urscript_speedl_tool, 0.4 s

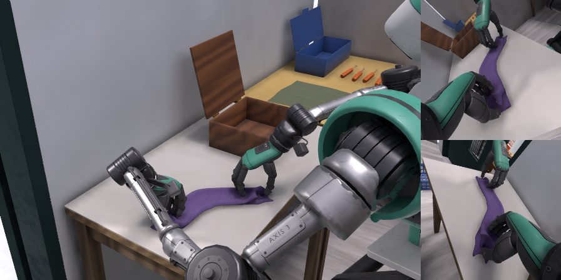R 119 680 961, 0 100 -1, -100 0 -3, 46, tips 15 16 124, 21 77 126, 4 77 125, -13 78 121, -28 80 109. L -93 679 849, 0 100 1, -56 1 -83, 46, tips 15 -16 125, 21 -78 125, 4 -77 125, -13 -78 121, -27 -80 109. Base. Camera 1504, 0 48 88, 100 -1 0

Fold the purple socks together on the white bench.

speedl(in_tool([-0.001, 0.002, 0.024, 0.00, 0.00, 0.00]), a=5) # right
rq_move(133) # right
set_thumb([0.000, 0.000, 0.000]) # right
set_index([0.000, 0.000, 0.000]) # right
set_middle([0.000, 0.000, 0.000]) # right
set_ring([0.000, 0.000, 0.000]) # right
set_little([0.000, 0.000, 0.000]) # right
speedl(in_tool([0.000, 0.000, 0.023, 0.00, 0.01, 0.00]), a=5) # left
rq_move(132) # left
set_thumb([0.000, 0.000, 0.000]) # left
set_index([0.000, 0.000, 0.000]) # left
set_middle([0.000, 0.000, 0.000]) # left
set_ring([0.000, 0.000, 0.000]) # left
set_little([0.000, 0.000, 0.000]) # left
set_base([0.000, 0.000, 0.000])
